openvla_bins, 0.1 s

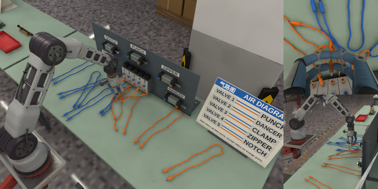R -159 -18 1378, 7 64 77, -59 -59 55, 0, tips 19 -6 128, 18 5 127, -18 12 132, -18 -11 132. Base. Camera 1089, -2 -67 -74

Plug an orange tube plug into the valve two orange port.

133 124 140 127 120 119 0 128 126 130 128 132 131 128 131 131 128 125 131 128 128 128
